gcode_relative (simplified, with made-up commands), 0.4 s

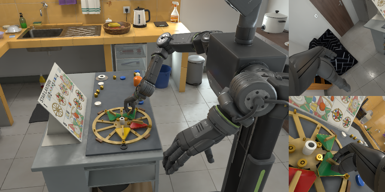R 458 -312 49, 2 -2 -100, 77 -64 2, 11, tips 12 28 105, 21 50 106, 5 52 105, -9 36 47, -18 35 43. L 358 431 426, 0 0 -100, -100 0 0, 81, tips 13 10 103, 18 -89 104, 3 -90 105, -11 -90 102, -24 -88 86. Base. Camera 496 800 830, -9 -85 -52, -99 11 0

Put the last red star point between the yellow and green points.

T1 G91 G1 X0.0 Y0.0 Z0.0 A0.0 B0.0 C0.0 S26.0
T1 M100 (thumb) 1.1 -4.0 0.0
T1 M100 (index) -0.5 3.9 0.0
T1 M100 (middle) 0.0 3.4 0.0
T1 M100 (ring) 0.7 -2.1 5.3
T1 M100 (little) -0.4 -0.9 4.7
